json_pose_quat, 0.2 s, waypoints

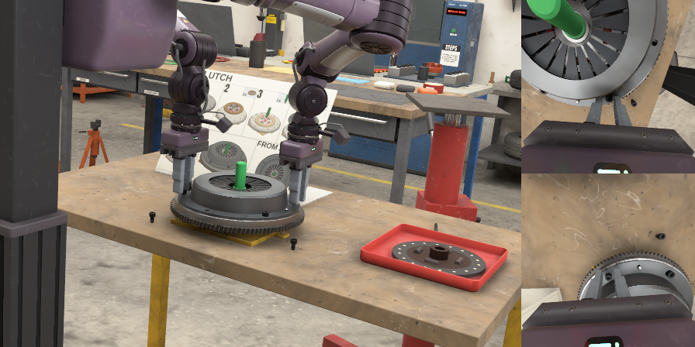R 470 -205 873, 0 0 -100, -100 -7 0, 20. L 350 5 872, 0 0 -100, -100 -6 0, 20. Base. Camera -868 -918 1296, 83 50 -24, 53 -84 9
{"right": {"position": [0.470, -0.205, 0.873], "rotation": [0.002, -0.730, 0.683, 0.000], "gripper": 0.020}, "left": {"position": [0.350, 0.005, 0.872], "rotation": [0.001, 0.729, -0.684, 0.000], "gripper": 0.020}, "base": [0.000, 0.000, 0.000]}

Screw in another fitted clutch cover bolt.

{"right": {"position": [0.472, -0.204, 0.872], "rotation": [0.002, -0.865, 0.501, 0.001]}, "left": {"position": [0.347, 0.006, 0.872], "rotation": [0.001, 0.867, -0.499, -0.001], "gripper": 0.026}}
